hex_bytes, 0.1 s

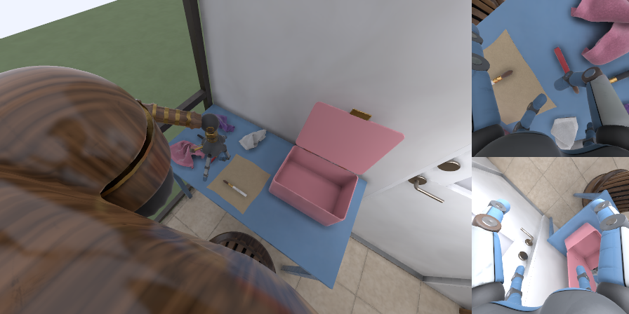R 771 397 85, 0 100 0, -82 0 57, 195, tips 0 -110 179, 109 0 179, 0 109 179, -109 0 179. L -112 813 498, 0 100 -1, -95 0 33, 28, tips 0 23 163, 146 0 157, 0 -24 163, -146 0 157. Base. Head 35 58. Camera 1686, 0 85 53, 100 0 0

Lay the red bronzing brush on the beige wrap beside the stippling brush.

8008008008008008000008008008008008008008008008008008008007C18778087F87F78DADC2800800800800800800800800800800800800800800800800800
